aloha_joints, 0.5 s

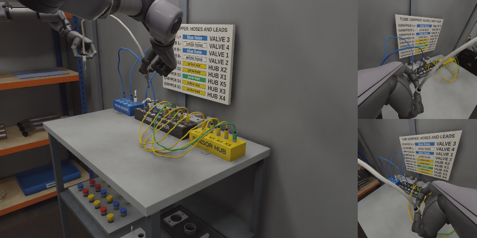R joints -36 46 134 63 -52 19, 265 -231 1157, -30 55 -78, 94 29 -15, 2, tips 14 33 108, 22 56 111, 5 45 63, -12 43 56, -28 40 51. L joints -37 43 136 60 -53 20, 262 220 1156, -28 -56 -78, -95 27 14, 3, tips 15 -33 109, 22 -56 110, 5 -45 62, -12 -43 56, -28 -40 51. Torso joints 766. Base. Camera -227 -969 1309, 61 72 -32, 76 -64 1
[-0.639, 0.749, 2.368, 1.048, -0.927, 0.340, 0.03, 0.015, -0.033, 0.109, 0.022, -0.056, 0.110, 0.005, -0.045, 0.062, -0.012, -0.043, 0.056, -0.028, -0.040, 0.051, -0.629, 0.808, 2.345, 1.106, -0.902, 0.330, 0.02, 0.014, 0.033, 0.108, 0.022, 0.056, 0.111, 0.005, 0.045, 0.063, -0.012, 0.043, 0.056, -0.028, 0.040, 0.051, 0.766, 0.000, 0.000, 0.000]

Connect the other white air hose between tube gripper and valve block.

[-0.632, 0.731, 2.366, 1.045, -0.941, 0.334, 0.00, 0.017, -0.039, 0.106, 0.021, -0.048, 0.105, 0.005, -0.045, 0.063, -0.012, -0.042, 0.056, -0.027, -0.040, 0.051, -0.631, 0.820, 2.345, 1.108, -0.895, 0.335, 0.01, 0.016, 0.041, 0.105, 0.021, 0.047, 0.105, 0.005, 0.044, 0.063, -0.012, 0.042, 0.056, -0.027, 0.040, 0.051, 0.766, 0.009, 0.116, 0.000]
